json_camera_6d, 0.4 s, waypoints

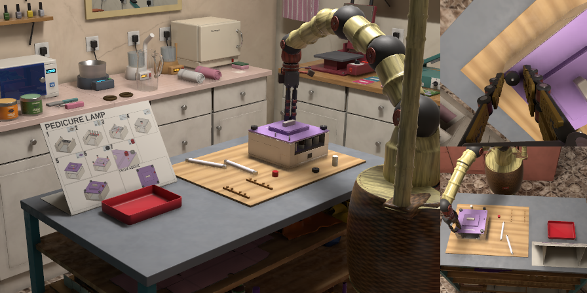R 270 -128 2620, -1 95 32, 11 32 -94, 35. Base. Camera 844, 0 -95 -31
{"arm": {"position": [0.270, -0.128, 2.620], "rotation": [0.994, -0.028, 0.104, 0.108, 0.319, -0.942], "gripper": 0.035}, "base": [0.000, 0.000, 0.000]}

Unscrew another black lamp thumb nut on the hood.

{"arm": {"position": [0.270, -0.128, 2.620], "rotation": [0.650, 0.249, -0.718, -0.760, 0.204, -0.618], "gripper": 0.035}, "base": [0.000, 0.000, 0.000]}
